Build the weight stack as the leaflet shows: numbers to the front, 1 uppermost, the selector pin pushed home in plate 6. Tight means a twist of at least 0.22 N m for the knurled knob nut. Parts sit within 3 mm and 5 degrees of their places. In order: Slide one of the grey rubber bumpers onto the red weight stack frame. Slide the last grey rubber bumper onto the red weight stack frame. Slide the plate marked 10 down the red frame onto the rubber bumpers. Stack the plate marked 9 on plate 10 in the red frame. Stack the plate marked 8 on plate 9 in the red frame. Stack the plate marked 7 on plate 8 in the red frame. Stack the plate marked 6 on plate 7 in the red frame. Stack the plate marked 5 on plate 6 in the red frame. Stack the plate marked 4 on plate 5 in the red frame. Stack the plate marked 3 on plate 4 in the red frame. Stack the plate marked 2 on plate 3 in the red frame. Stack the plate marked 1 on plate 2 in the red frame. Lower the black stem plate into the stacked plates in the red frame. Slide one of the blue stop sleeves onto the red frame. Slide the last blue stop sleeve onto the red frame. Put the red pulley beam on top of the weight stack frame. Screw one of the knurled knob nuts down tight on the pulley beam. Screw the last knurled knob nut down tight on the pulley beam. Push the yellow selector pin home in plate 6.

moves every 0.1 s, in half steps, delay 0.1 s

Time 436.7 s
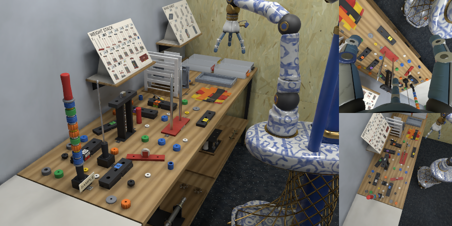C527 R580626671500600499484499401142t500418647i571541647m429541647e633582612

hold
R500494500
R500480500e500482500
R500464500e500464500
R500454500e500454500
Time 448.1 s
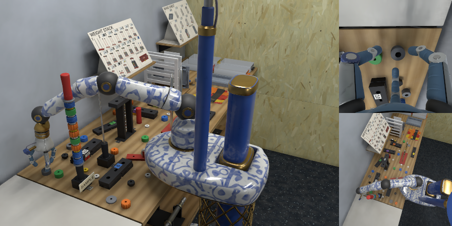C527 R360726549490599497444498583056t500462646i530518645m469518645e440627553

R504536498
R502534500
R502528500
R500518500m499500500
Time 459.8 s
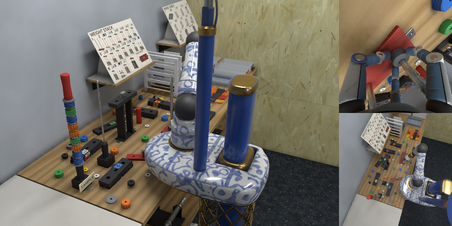C527 R507733647450587500415451517044t500479642i531517646m471517646e532602618

Rt500471505i502501500m498501500
Rt500469506
Rt500467506
Rt500465505
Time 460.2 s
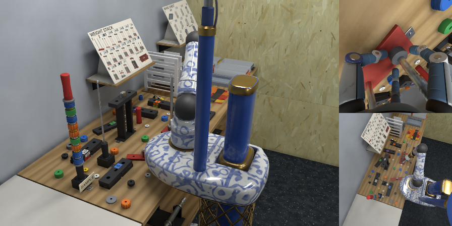C527 R507732647450587500415451517055t500473642i535520646m466520646e531602618

R502510498t500463505
R504508498t500461504
R504508498t500460504
R502506498t500460503
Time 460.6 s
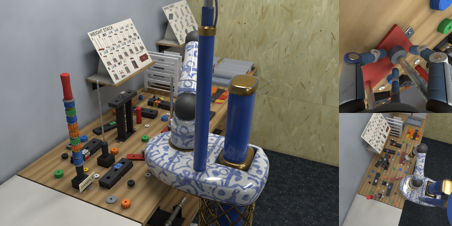C527 R507732647450587500414451517058t500470643i535520646m466520646e531601618

R502506500t500461503
R502506500t500462502
Rt500463501
hold
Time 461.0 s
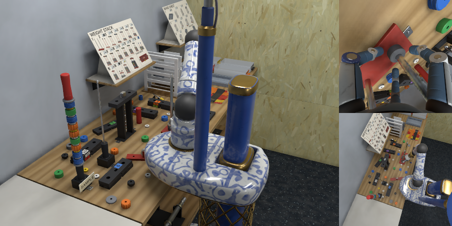C527 R507730647451587500414451517062t500464645i535520646m466520646e530600617

R504512498
R504512498500500502500
Rt500467501
Rt500468501
R504510500t500463499i504502500m496503500
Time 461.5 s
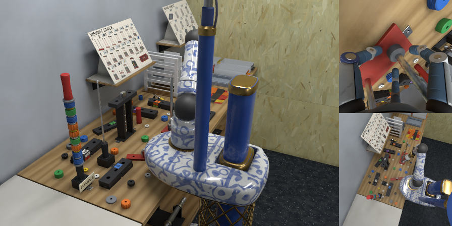C527 R507730647451587500414451517064t500461646i535520646m466520646e531600617

R506502499
R510490497t500464498
R515476496498500500500t500476498m498501500
R519450496497500492500t500516501
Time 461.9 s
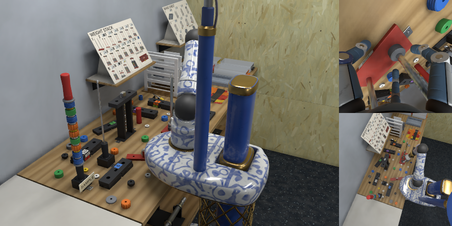C527 R508729647451587500414451517090t500430646i538522646m462522646e531599616

R527432493496500479500t500527502
R535428492493498469500t500523501
R539430492490500461500t500512500
R535438494492500461500
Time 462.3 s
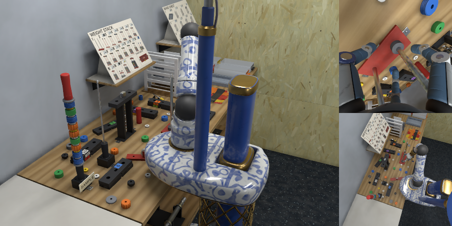C527 R515716646462593498409463518077t500450647i539522646m461523646e524589606

R529452495493500469500
R521470496494500479500
R508488501497500490500
hold
